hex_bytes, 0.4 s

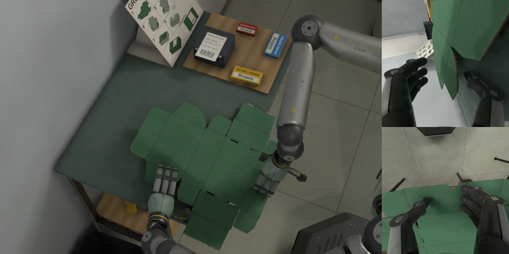R 166 1569 723, -21 98 4, -40 -5 -91, 62, tips 0 -41 145, 23 39 146, 0 39 147, -23 39 147. L -157 1507 702, 7 25 96, -26 94 -23, 74, tips 0 47 145, 23 -45 147, 0 -45 147, -23 -45 147. Base. Camera 2371, -4 86 51, 100 5 0

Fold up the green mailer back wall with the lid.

76980E69C80080080078B8007D97FD80081880180081D7FE80081D7FE8397A78F586A89B835698800800800800800800800800800800800800800800800
